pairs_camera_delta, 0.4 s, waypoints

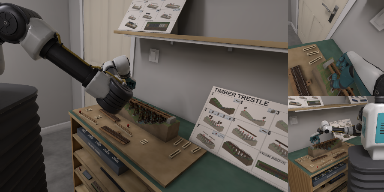R -113 -14 1009, -11 93 36, 31 -31 90, 15, tips 17 25 107, 17 65 108, 7 44 74, -10 40 66, -21 39 60. Base. Camera 462, 9 -94 -32

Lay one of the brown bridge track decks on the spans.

position x=-15 y=-3 z=+4 rotation rx=+2.1 ry=-17.5 rz=-6.1 grip=-6 thumb thumb_x=+0 thumb_y=+1 thumb_z=-1 index index_x=+1 index_y=-6 index_z=-1 middle middle_x=+0 middle_y=-1 middle_z=-1 ring ring_x=+0 ring_y=+0 ring_z=+0 little little_x=+0 little_y=+0 little_z=+0 | base forward=+0 left=+0 turn_left=+0.0
